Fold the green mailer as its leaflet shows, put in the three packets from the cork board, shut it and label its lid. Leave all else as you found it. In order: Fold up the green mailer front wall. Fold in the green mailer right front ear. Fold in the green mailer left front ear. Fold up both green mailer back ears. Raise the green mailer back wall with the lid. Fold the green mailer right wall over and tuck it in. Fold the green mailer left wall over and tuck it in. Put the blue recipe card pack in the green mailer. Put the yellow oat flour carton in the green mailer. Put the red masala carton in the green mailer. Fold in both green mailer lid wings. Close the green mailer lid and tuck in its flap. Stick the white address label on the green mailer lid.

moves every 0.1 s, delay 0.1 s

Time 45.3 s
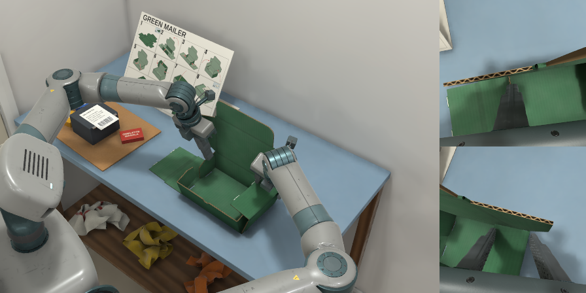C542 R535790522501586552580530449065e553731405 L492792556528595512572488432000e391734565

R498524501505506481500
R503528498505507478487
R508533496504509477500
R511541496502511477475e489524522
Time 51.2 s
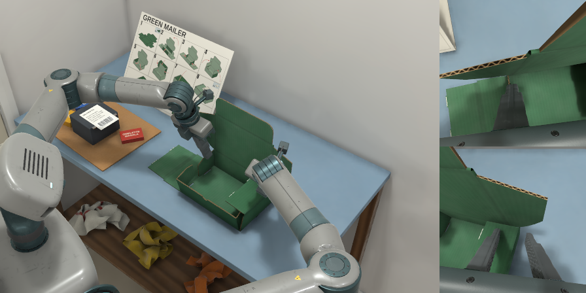C542 R537790522511580558583525450050e554728401 L491792558528595514572488432000e389734566

R497511504500504492500
R500510502499502495494
hold
hold
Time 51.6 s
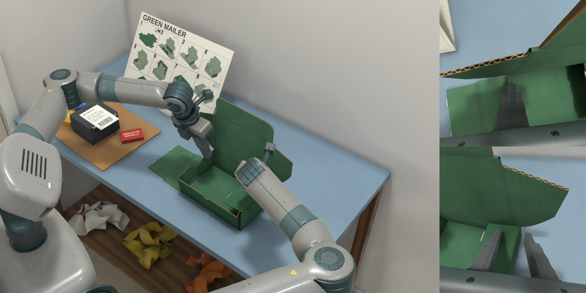C542 R534790524521577560583519447045e553729405 L491792558529595514572488432000e389734566

hold
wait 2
R503507499 L500498499
R503504499e498495505 L499492499500502501540e501499500
R503500498 L496489495501514502540e495494501
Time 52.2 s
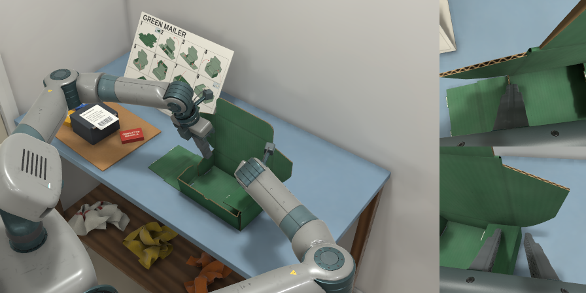C542 R534790524520577560583519448045e553728405 L491792558528595514572489432000e389734566

R502497498 L491487490502527503540
L487488486503538503540
L485489484503543504540
L487491486503545504527
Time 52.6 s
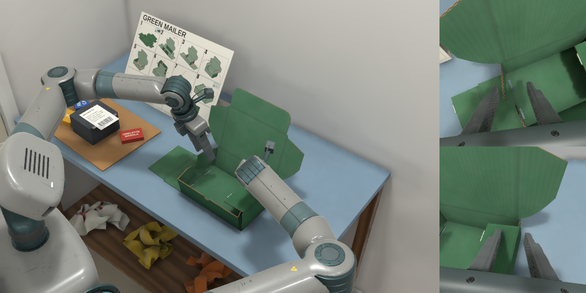C542 R535790524521578559583518447044e552726406 L489789556528595509553492416070e387732566

L489494488503545504500
L492497490503545504500
L493499491503546504500
L494500491504546504500e512497499
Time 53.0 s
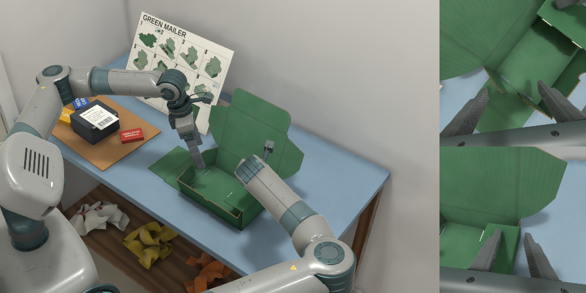C542 R535789524522578558583517446044e552726406 L485787552526597497503497400097e384731566

L494500492504545504500e512495499
L494500493504541504500
L495500495503535503500
L497500496502523502500
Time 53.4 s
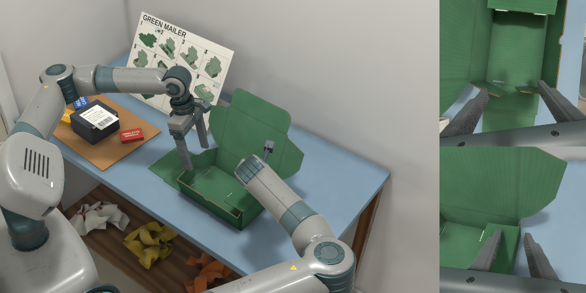C542 R535789524522578558583517446044e552726406 L483787550517598490452499412097e387730566

L499500498501512501500
L499499499
hold
hold
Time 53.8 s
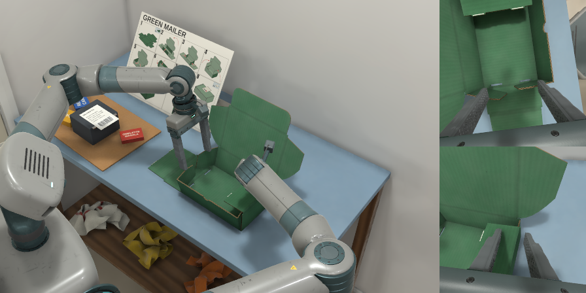C542 R535789524522578558583517446044e552726406 L482787549513598488435500424097e389730566

L497502501
L495506502500499500511
L494509501
L495509499
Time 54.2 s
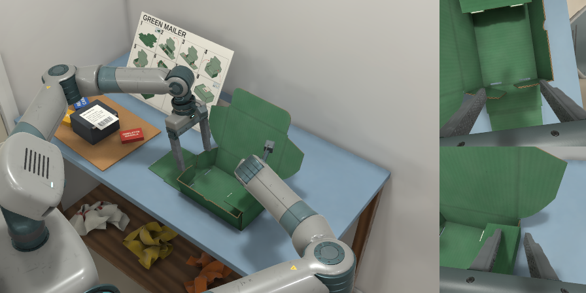C542 R535789524522578559583517446044e552726406 L481789550513598488435500424108e388731566

L496509497501500500495
L497508496501500500485
R500500499 L497510496
L499509497499500501487
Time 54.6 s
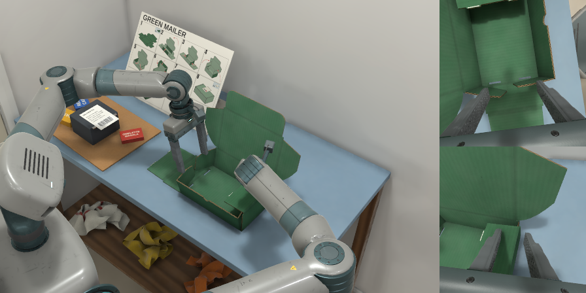C542 R535789523522578558583517446044e552726406 L480791549514598489435501424092e387732566

L499511499
L500510500500500501492
R499503501
R498506502 L500508499
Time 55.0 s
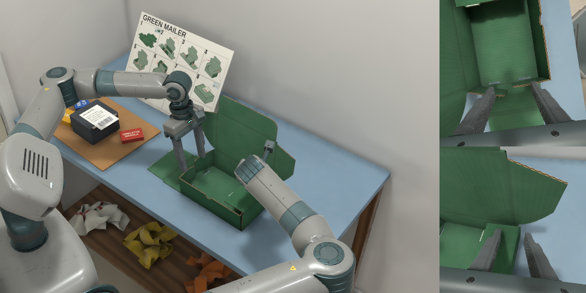C542 R535789523522578558583517446044e552726406 L480792549514598489435500424071e387733566

R499513503501501497500 L500508499
R500517504501503494500
R501515503501503494500
R501511500500502496495
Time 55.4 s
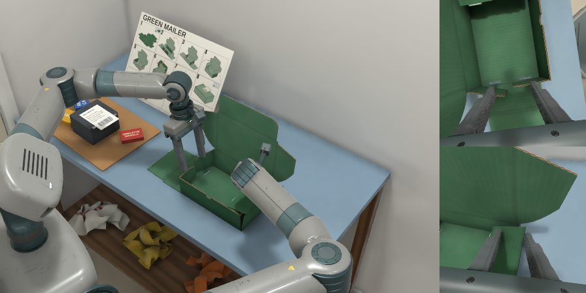C542 R534792525525576560583515446045e552728408 L480792550514598489435501424070e387733566

hold
hold
hold
hold
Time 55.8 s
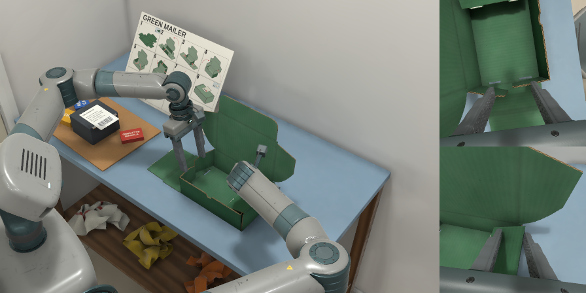C542 R533792525527575561582515445042e551730408 L480792550514598490435501424070e387733566

hold
L500510498500500500500
L501512499501500499494
R504509498 L501513499
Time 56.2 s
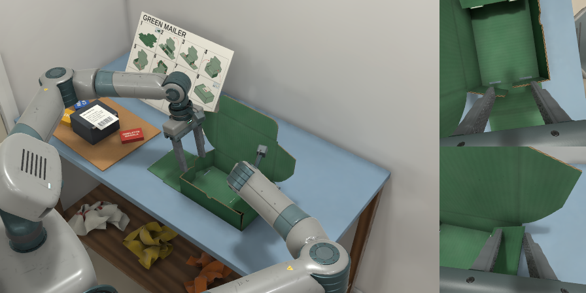C542 R534793525527575561582515445042e551730408 L480792550515598490435502424070e387733566

R502507500 L501513499500500501494
R500503500 L500512499500501501500
R500503500
hold
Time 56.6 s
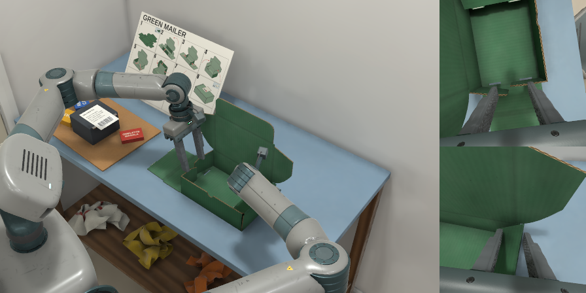C542 R534795525528576559582513445040e551731409 L481793549515598490435502424058e386734566

R501502500
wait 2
R501506502501501496500 L500509501
R501512504501502492497 L500507500502499500504
R503518504502504490500
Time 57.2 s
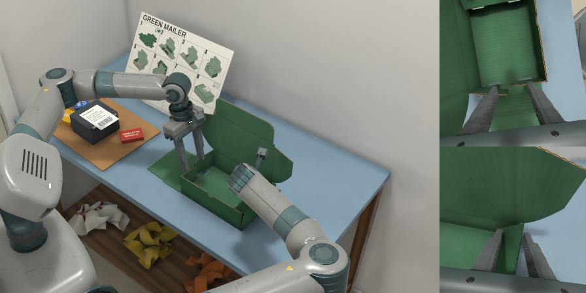C542 R534795525528575559582513445040e551731409 L481793549515598489435502424058e386734566

R505520502502505489492 L499508500
R507516499503507488500
R508512498503507488490e493514512
R509508496503506490500e495510508
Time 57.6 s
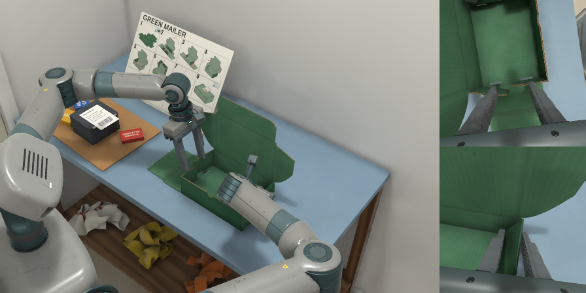C542 R535801526540569560580505441032e549737413 L481793550516598491435503424061e386733566

R508505497502503494477e498505503
R508501496 L499508499
R504498499
hold
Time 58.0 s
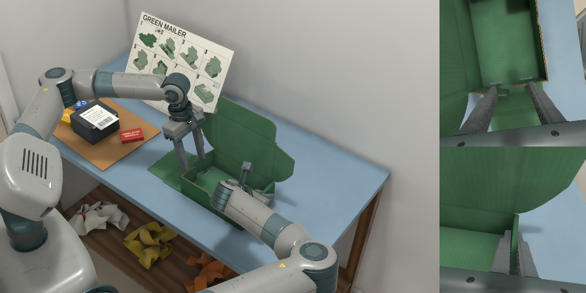C542 R537803525549564559578500437008e548739415 L481793550516598491436504424061e386733566

R503498499
R503498499
hold
hold
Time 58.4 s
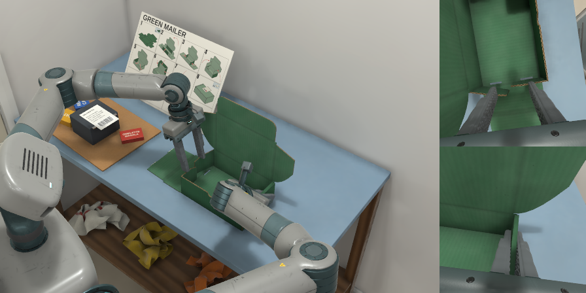C542 R538803525549564559578499437008e548739415 L481793550516598491436504424061e386733566

R502504499503500498500 L499500499
R502511499506500496500 L499492499500498502500
R502518499508500493500 L498485499499485503500
R503524499511500491500 L498481499498470504500
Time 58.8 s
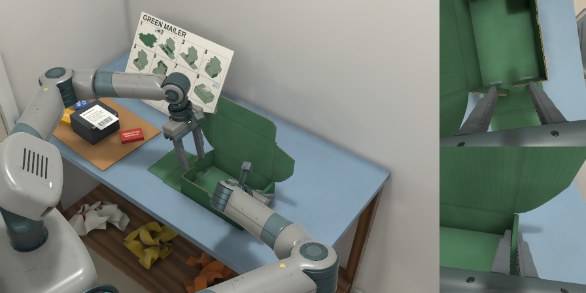C542 R538803525549564560577500437008e548739415 L480792550515598491436503423062e386733566

R502526498509500492509 L497481501498459505500e504487500
L496485504497455506500e504487500
R503520500503500497500e498515499 L495487507497454506500e503487500
Re497518500 L493490510497453506500
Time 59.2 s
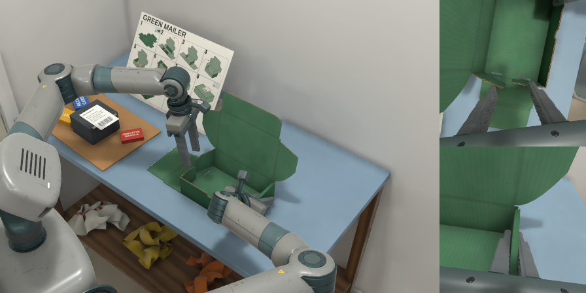C542 R537806525551559563577500437010e547744414 L479785550513599495479498402062e387728566

R504514501 L492493513498453506500
L492496515497453506540
L492498516497453506540
L491500516497454506540
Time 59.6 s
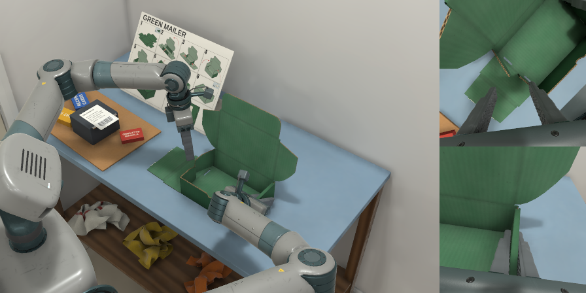C542 R537806525551559562577500437010e547744414 L476783554509600497527495404077e387726566

L487505518498459505522
L481513520499465504500
L474530522499477503500e477511502
L471545522e472515502
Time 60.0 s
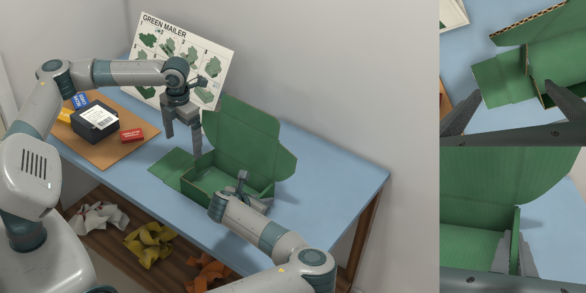C542 R537806525551559562577500437010e547744414 L472785560504600498570495429124e385727566

L477552515e478520500
L488548508e488520500
L496532502
hold
